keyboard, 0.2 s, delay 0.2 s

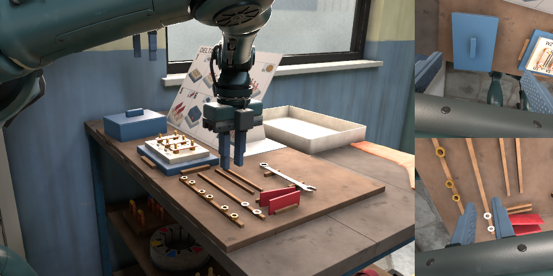R 50 262 657, 0 100 0, 85 0 52, 23. L -190 90 1098, 0 100 0, 53 0 -85, 110. Base. Camera 355, 0 31 95, 100 0 0

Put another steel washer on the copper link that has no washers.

R> d6 f13 s13
